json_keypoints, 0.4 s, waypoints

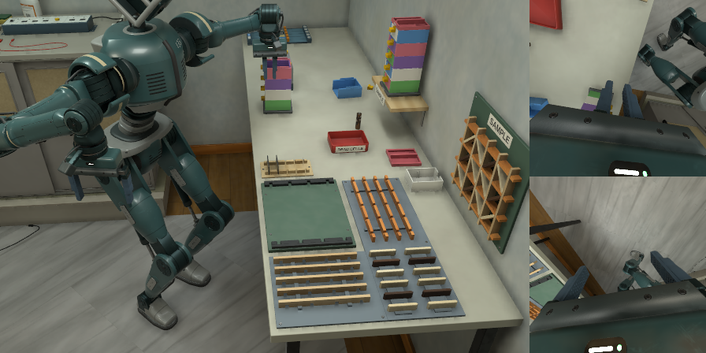R 341 -488 248, 1 0 -100, -90 -43 -1, 110. L 310 292 237, 1 -1 -100, -81 -58 0, 19. Base. Camera 1149 -1055 960, -44 68 -59, 85 53 -1
{"right": {"points": [340.6, -487.9, 367.5, 400.2, -459.8, 248.0, 282.7, -515.4, 247.0]}, "left": {"points": [308.9, 293.5, 356.9, 294.2, 281.1, 236.9, 325.7, 303.7, 237.0]}, "base": [0.0, 0.0, 0.000]}

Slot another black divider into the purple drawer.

{"right": {"points": [342.7, -488.5, 366.5, 401.9, -460.4, 246.8, 284.6, -516.3, 246.2]}, "left": {"points": [311.8, 292.6, 356.3, 296.1, 280.6, 236.4, 327.9, 302.9, 236.3]}, "base": [26.4, -3.7, -0.059]}
